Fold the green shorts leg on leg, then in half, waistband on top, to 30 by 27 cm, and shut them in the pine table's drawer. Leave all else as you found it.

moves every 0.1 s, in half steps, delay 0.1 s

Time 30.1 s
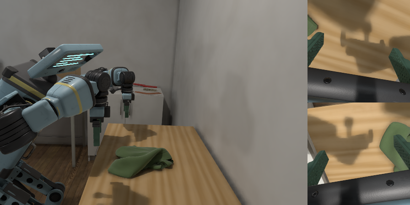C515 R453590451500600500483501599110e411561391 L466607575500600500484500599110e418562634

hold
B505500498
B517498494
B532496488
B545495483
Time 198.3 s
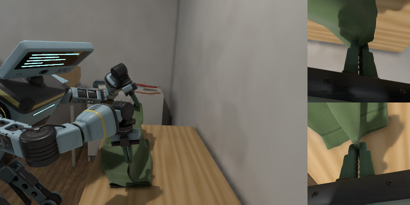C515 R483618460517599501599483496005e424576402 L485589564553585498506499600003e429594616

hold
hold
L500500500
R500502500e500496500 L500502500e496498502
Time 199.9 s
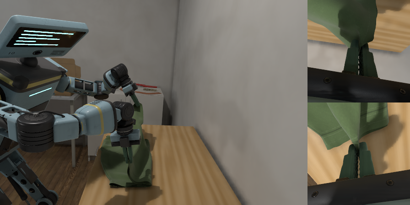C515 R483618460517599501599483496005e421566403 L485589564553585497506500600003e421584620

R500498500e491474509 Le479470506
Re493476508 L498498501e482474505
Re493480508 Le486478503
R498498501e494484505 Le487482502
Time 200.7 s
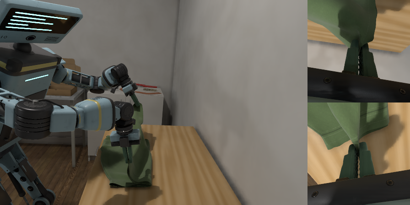C515 R483618460517599501599484496005e418558406 L485590564553585497506500600003e414575621

hold
hold
hold
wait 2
R497502499499500494500 L484506499501500497500
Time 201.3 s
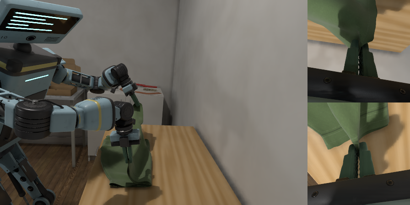C515 R483618460517599501599483496005e418558406 L485589564553585497506500600003e414575621

R493506499498498487500 L466514499501498493500
R490510498498498487500 L460516500501498493500
R491508500498498487500 L462518500501498493500
R493510499498498487500 L466520499501498493500
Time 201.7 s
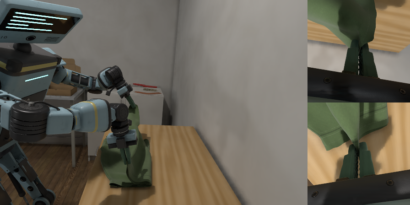C515 R482619460524597500597476497005e417558403 L478592564556583498505499600003e410577624

R493510499498498487500 L466522499499500494500
R492508497498498487500 L466522499499500494500
R493508499500498487500 L466522499501498493500
R493512499500498487500 L468524499501498493500
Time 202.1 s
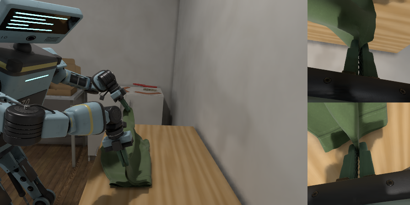C515 R480621459534594499594466499005e415560400 L471597564561579498504499600003e404579629

R492512497498498487500 L470526499501498493500
R493510499497498486500 L471526501501498493500
R493510499499500485500 L471526501500498491500
R493512499500500487500 L473528500501500488500
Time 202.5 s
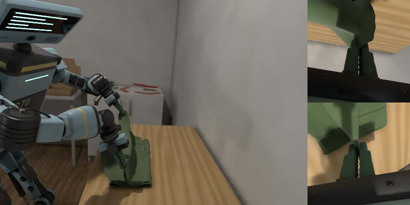C515 R478624459543590499590457501005e412562397 L464603563565576499503499600003e398581632

R493512499498498487500 L475528499500500487500
R495512498498498487500 L475530499500498487500e469502514
R495512498500500487500 L477530498500498487500
R495514498500500487500 L477532498500500487500
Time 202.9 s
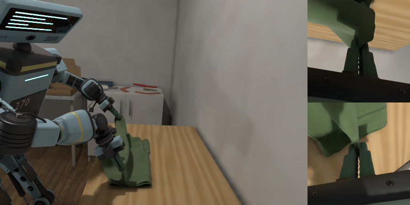C515 R477626459552585499586448501005e410564395 L458609563573569499502499600003e392582635

R493516499500498487500 L478536500500500487500
R496512500499498485500 L478532500499500485500
R496514500498500487500 L479532498500500487500
R496514500498500487500 L479534499500500487500
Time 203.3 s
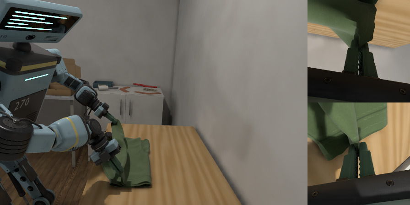C515 R476630459560580499580440502005e408567393 L453617563579561499502500600003e385584636

R496514500500500487500 L480534501498498487500
R497514499501500488500 L479534499500500491500
R497514499499500489500 L479536499501500493500
R497514499498500487500 L481538498500500496500
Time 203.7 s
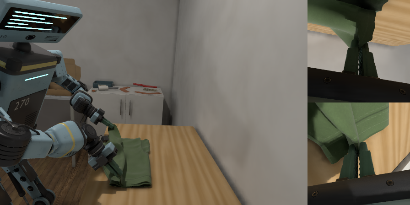C515 R475633459567574499574433502005e406571392 L449624562584554499502500600003e379587636

R496514505501500488500e498506501 L484538499500500496500
R495512516503498489500e526464516 L486532498500500496500
R497510515502498490500e552416532 L487528500500500496500
R500508491498502492500e552402536 L489524501500500496500
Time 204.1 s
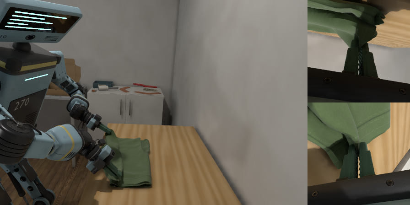C515 R474636461573568500568427502005e407570394 L445632562586551499502500600003e375591635

R503504480e530436523 L494516501
hold
hold
hold
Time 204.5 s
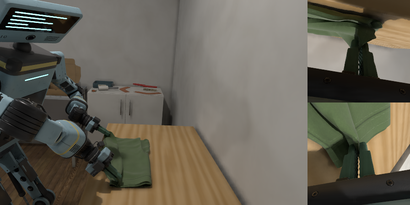C515 R474637459575567499567425502005e414556399 L444634562587550498502500600003e373592635

hold
hold
L501500502
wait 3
R500498500 L503496501
R504490498499500503500 L512478501500498504500
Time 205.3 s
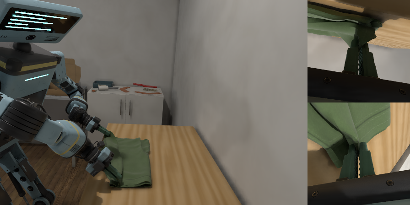C515 R474637459574567499567426502005e414556399 L444634562587550498502500600003e373592635

R508480498499500507500 L522460500501498506500
R511476499500500509500 L529454499500500509500
R511478499500500509500 L530454501500500509500e533478503
R511478499500500509500 L530454501500500509500
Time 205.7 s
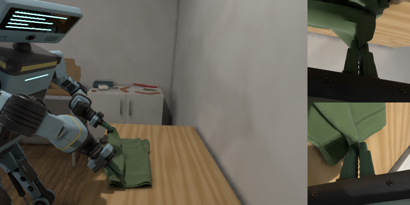C515 R476633459571571499571429503005e415553399 L450626562584554499501500600003e377590636

R512478501500500509500 L532456501500498509500
R513478500500500509500 L534458501500498509500
R514478502499500507500 L534458501499500507500
R516480501500500504500 L537458501499500507500
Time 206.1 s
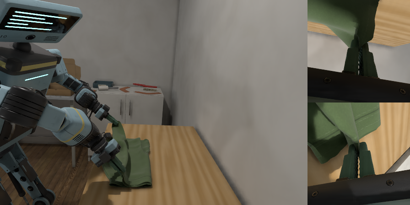C515 R478628459566575499575434503005e415547399 L457617563580560499501500600003e384586635

R516482501501500506500 L537460501500500509500
R516480501501502506500 L538460500500500509500
R516480501500502504500 L541460501500500509500
R517482498498500505500e505478509 L541464501500500509500e537486488
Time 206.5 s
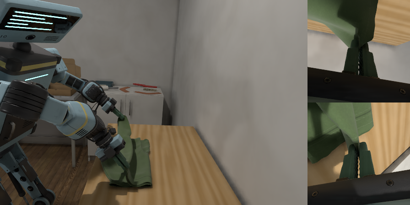C515 R482624459563578498578437502005e416543400 L465608563576565499501500600003e391584634

R520482499501500506500e505476511 L543466500499500507500e537486485
R520484499501500506500 L544468502499498507500
R518486500501500506500 L544472502502498508500
R520484499501500506500 L546476501501500506500
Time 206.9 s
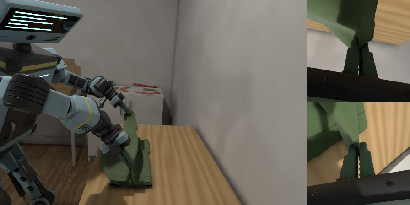C515 R486620459559581499581441502005e417539402 L475601563572569499501500600003e399581631

R520486499498500505500 L547478500500500504500
R521486501498500505500 L549480499500500504500
R521488501501500506500 L550482501501500506500
R522488500501500506500 L550484501500500504500
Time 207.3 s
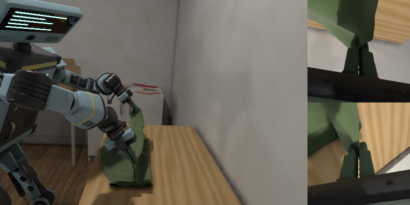C515 R490617459556583498583445502005e418537405 L486596563569572499501500600003e406581625

R523488497500500504500 L552486500500500504500
R524490499500500504500 L554488499500500504500
R522490500500500504500 L555488499500500504500
R522492500500500504500 L555490499500500504500e531486473
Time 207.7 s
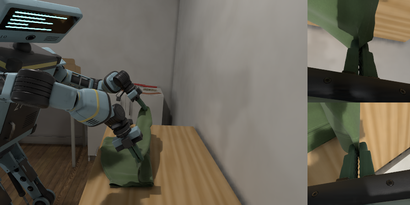C515 R496615459552585499585448502005e419536407 L497593563566575499502500600003e413579620

R523492497500500504500 L552492500e529484474
R513496500500500504500 L532496501501498502500
R504498500
hold
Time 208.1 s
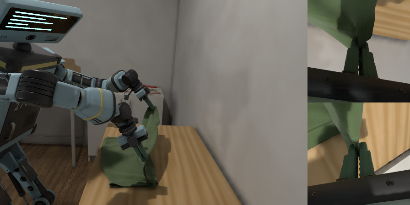C515 R499614459550587499587450503005e420537410 L506592563564577500501500600003e419577614

hold
L500500500
hold
hold
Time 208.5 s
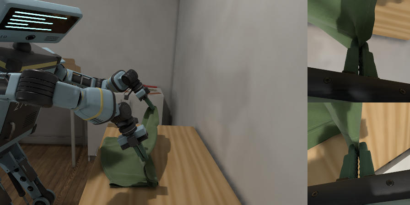C515 R499614459550587499587450502005e420537410 L506592563564577500501499600003e419577614

hold
hold
hold
hold
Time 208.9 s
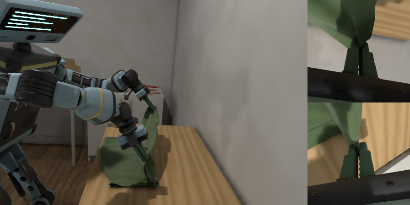C515 R499614459550587499587450502005e420537410 L506592563564577500501499600003e419577614

hold
hold
hold
hold
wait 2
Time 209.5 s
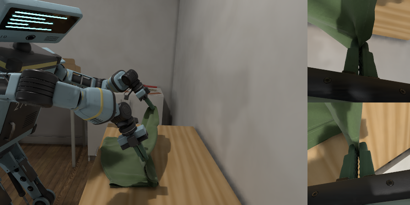C515 R499614459550587499587450502005e420537410 L506592563564577500501499600003e419577614

hold
R511492499501500502500 L518482500498500501500
R522486500502500504500 L534468501499500503500
R522488500500500504500 L534470501500502504500
R513496500 L522484500
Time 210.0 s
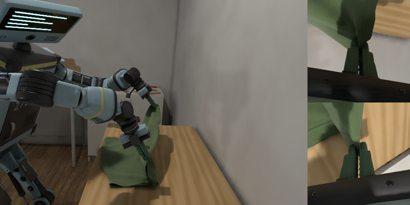C515 R502612459549587499587451502005e421537411 L510588563563577499501500600003e422575612

R502502499 L507496501
R493508499 L496508500499500498500
R488512499501500497500 L487520500500500496500
R487514500500500496500e496494493 L482528500501498493500
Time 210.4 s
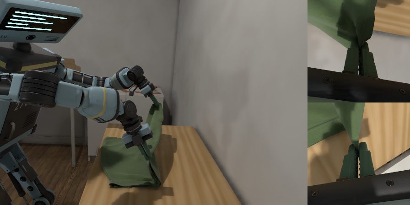C515 R503612458548588499588452502005e421537412 L512587563563578498502500600003e423574610

R484514499500500496500 L478528500501500493500
R483510502500500496500 L475524499500500496500
R482510500500502496500 L474522502500500496500
R482512500500500496500 L475522499500500496500
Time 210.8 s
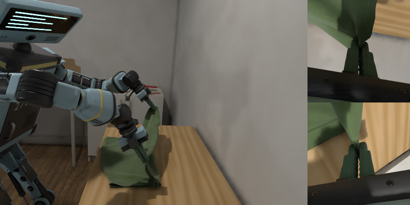C515 R500615459551586499586449502005e420537410 L508593563566575499502500600003e419578614

R483512502500500496500 L473522500500500496500
R485512501500500496500 L473522500500500496500
R484512499500500496500 L473520500499500494500
R482512500500500496500 L473520500499500494500
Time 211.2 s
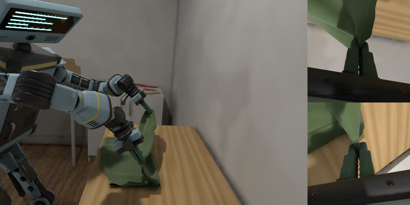C515 R496618459555584499584445502005e420537408 L502598563569572498502500600003e414581618

R484512499500500496500 L473520500500498496500
R484512499500500496500 L473520500500498496500
R484512499500500496500 L473520500502500495500
R484510499499500494500 L473520500501500493500e476502519
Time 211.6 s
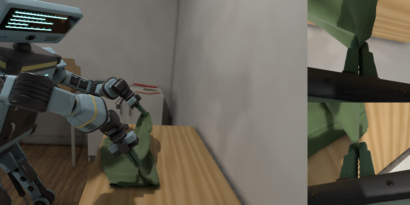C515 R492620459558582499582442502005e419539406 L496602563572570499502501600003e409584621

R484510499499500494500 L471518501499500494500
R483512502500500496500 L470518499500500496500
R482512500500500496500 L470518499500500496500
R485510501500500496500 L475516499500500496500
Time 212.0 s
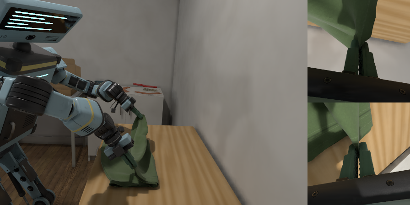C515 R489623459561579499579439502005e418541404 L489607563575566498502500600003e403585625

R491506500 L484510499500500496500
hold
hold
hold
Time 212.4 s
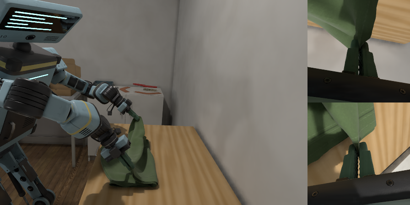C515 R486624459562578499578438502005e417542403 L486609563577564498502501600003e400586627

hold
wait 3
R494504501500500496500e500500500 L485508501501500497500
R489508501 L471514501500500496500
R485510501500500496500 L466518499499498494500
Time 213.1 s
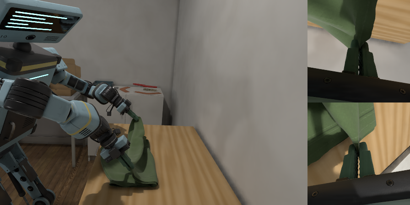C515 R486625459564577499577436502005e417542403 L484610563578563498502500600003e399586627

R486510498500500496500 L466518499501498493500
R488510499500500496500 L468520499502500495500
R489510501500500496500 L469520500502500495500
R489512501500500496500 L469522500501500493500
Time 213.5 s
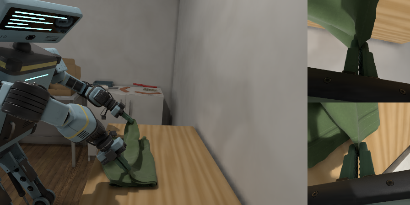C515 R483627459566575499575434502005e417544401 L476614563580559499502500600003e394588630

R488512499499500494500 L470520499499500494500
R488510499 L472520499500498496500
R490512498500500496500 L473522500502498495500
R490512498500500496500 L473524500501500493500
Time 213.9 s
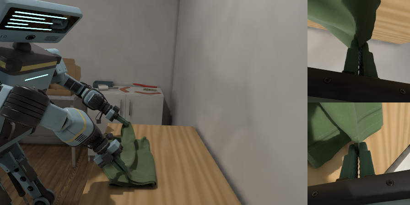C515 R481629459569573499573431502005e416547400 L470618562583556499501500600003e389590631

R491512500500500496500 L473524500499500494500
R489512501 L472524499501500493500
R489514501501500497500 L475526499501500493500
R493512499 L475526499499500494500
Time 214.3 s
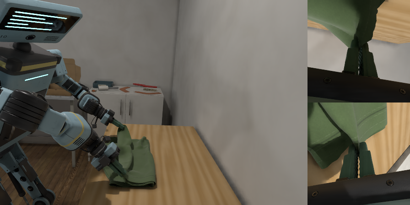C515 R478632459570571499571430502005e416550400 L464624562586552499501500600003e383592632

R493514499499500498500 L475528499499500494500e481506503
R491514500499500498500 L475528499501500493500e483506502
R492514502501500497500 L478528500501500493500
R494514501 L477530498501500493500
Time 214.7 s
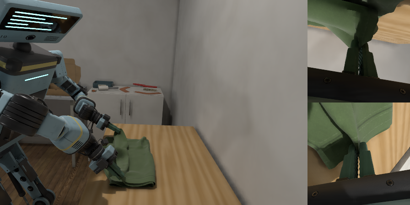C515 R477635459571570499570429502005e415553399 L458630562588547499502500600003e379593633

R493514499499500498500 L479528499499500494500
R496508500e502502504 L488518499
R498502501e502498504 L496506500
Re501498502
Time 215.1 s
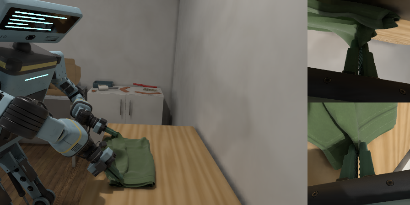C515 R475637459572569499569428503005e415555400 L455635562590544498502500600003e375595632

hold
R500500500502500499521 L500500500500500500527
hold
hold
hold
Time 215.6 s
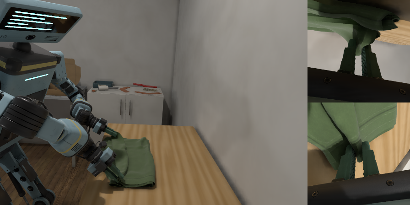C515 R476637459572569499569428502020e415555400 L455635562590544498502500600018e375595632

hold
hold
hold
R479486498499500503500 L501490502502498508500
R460474496498500505504 L501480502501498515504
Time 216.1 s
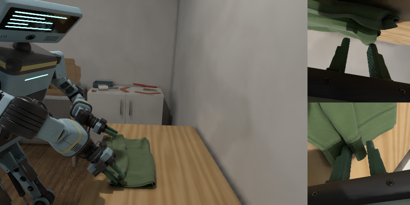C515 R475637459572569499569428502026e415555400 L455635562589545499502500600030e375595632

R461470498 L502478499500500518500
R471474501498500505509 L502480499501500520500
R485474506493492513500 L503482501501500520500
R496476509489482517505 L503486501499500521507
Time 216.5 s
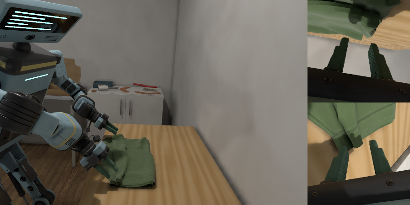C515 R467631458569572499572431504036e413550396 L455630562582557499501499600034e379593633

R499476512488478520500 L504486498499500521500
R499476516488478520505e505464509 L507488496501500520504
R500476518488478520500e505468511 L510490493501500520500
R503478519488478520506 L512490492500500518505e533496490
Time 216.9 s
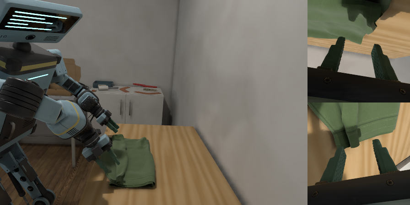C515 R467626461558582502579443523046e414541398 L456627562573569499501499600045e384590633

R504478521485478519500 L513488491500500518500
R504480521485478519505 L517490489501500520504
R504488521488478520500 L517492489499500521500
R506488520488478520504 L518492486498500519504
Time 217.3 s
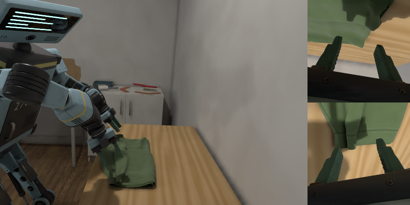C515 R467621466545589501581459542057e417533404 L460625560562578500502499600054e391590629

R504492521489478517500 L520492485501500520500
R505496522489476514504 L520492485501500520505
R509502522491474514500 L520494485500500518500
R516502523493472513503 L520494485500500518504
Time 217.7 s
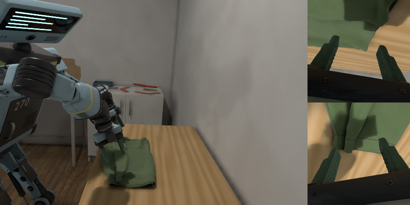C515 R469620470533594500576473559065e419529410 L464623556550586500502499600063e399591624

R520504526493470513500 L518496486501500520500
R522504525494470510503 L516498487499500521503
R524504526494470510500 L517500489498500519500
R526506525492470511504 L517502489500498518500
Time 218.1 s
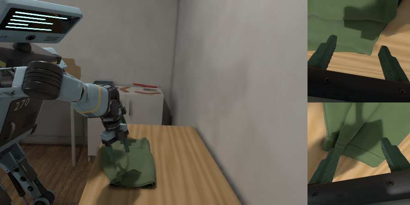C515 R473621476525597502563483576071e422532416 L468623554537593500502500600070e407591617

R527506527492470511500 L515506490502500517500
R525508527494470510503 L515508490501500515504
R524508526494470510500 L516510492499500516500
R524508524495470512500 L515514490499500516500
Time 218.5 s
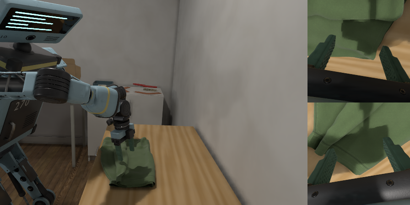C515 R479622482516599501545492589078e425537425 L472624551525597500502499600074e412591611

R520510526495472512500 L513518491501500515500
R517514525496470509500 L513522491502500517504
R515520524497470508500 L516522492499500516500
R515528524497470508503 L516524492499500516500
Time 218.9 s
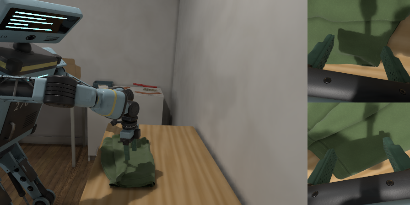C515 R483625487507600500524498597078e427544435 L475628549512599501502499600078e417591605

R513538525497470508500 L514526493501500515500
R510538524498472510500 L514524493501500515500
R505524513500482504500 L509516495
R502508504500494500500 L502504499499500503500
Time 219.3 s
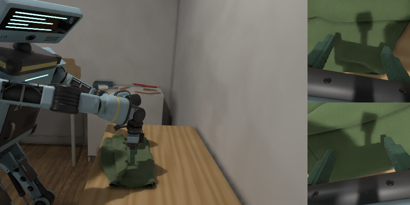C515 R485632493500600500503500600081e427554447 L478634548500600501502499600078e421591598

hold
hold
hold
R502504499 L500506500
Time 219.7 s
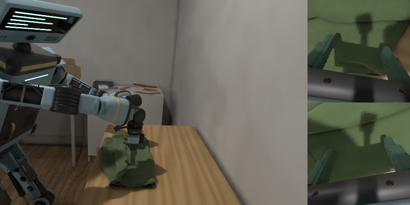C515 R485633493500600500502500600081e427555448 L478634548500600500502500600078e421591598

R500510500 L500510500
R498512501 L500512500
R500512500 L502510499
R500512500 L500512500
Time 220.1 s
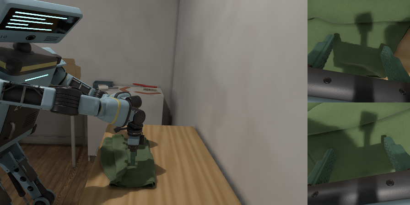C515 R485635493501600500502500600081e426556448 L478636548500600501502499600078e420592598

R500512500 L500512500
R500510500 L500512500
R500510500 L500512500
R499510498 L500510500
